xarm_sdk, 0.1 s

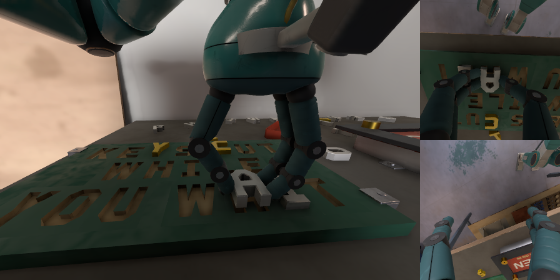R 287 -495 155, 0 -1 -100, 0 100 -1, 126, tips 0 -75 146, 12 74 147, -12 74 147. L 315 35 42, 0 -1 -100, -40 92 -1, 29, tips 0 23 145, 12 -23 146, -12 -22 147. Base. Camera 184 31 132, 88 32 -34, 34 -94 0
right.set_servo_cartesian([287.0, -494.7, 154.8, -179.5, -0.2, -180.0])
right.set_gripper_position(850)
right.move_thumb(0.0, -74.9, 145.6)
right.move_index(11.5, 73.7, 146.7)
right.move_middle(-11.5, 73.7, 146.7)
left.set_servo_cartesian([315.1, 35.3, 41.9, -179.6, -0.1, -156.6])
left.set_gripper_position(194)
left.move_thumb(0.0, 23.3, 145.1)
left.move_index(11.5, -22.8, 146.3)
left.move_middle(-11.5, -22.3, 146.6)
base.move(0.0, 0.0, 0.0)

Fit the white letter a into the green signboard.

right.set_servo_cartesian([287.1, -494.6, 154.5, -179.5, -0.2, -180.0])
right.move_index(11.5, 73.6, 146.8)
right.move_middle(-11.5, 73.6, 146.8)
left.set_servo_cartesian([315.2, 35.4, 34.9, -179.6, 0.1, -156.5])
left.set_gripper_position(93)
left.move_thumb(0.0, 11.2, 141.0)
left.move_index(11.5, -13.0, 143.3)
left.move_middle(-11.5, -11.5, 143.6)
base.move(0.1, -0.1, 0.0)
